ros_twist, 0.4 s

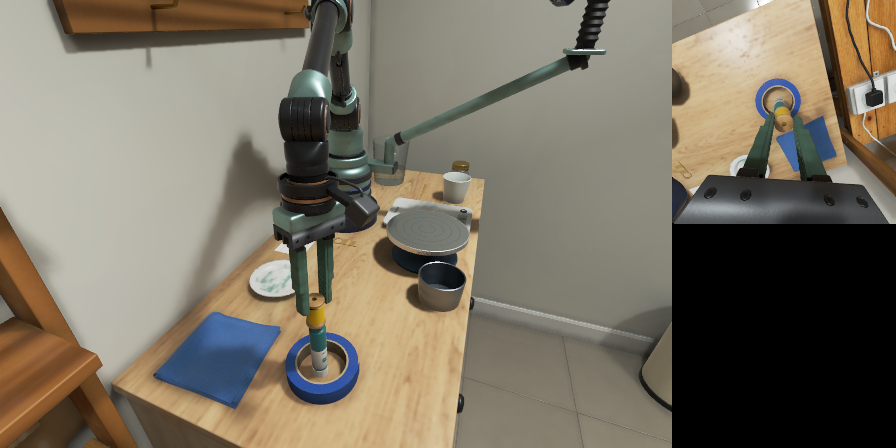R 487 147 953, 8 2 -100, 90 -43 6, 27. Camera 795 317 1268, -79 -35 -50, -39 92 -2

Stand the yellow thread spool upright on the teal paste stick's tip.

twist: {linear: {x: -0.005, y: -0.001, z: -0.016}, angular: {x: 0.00, y: 0.00, z: 0.00}}
gripper: {position: 0.024}
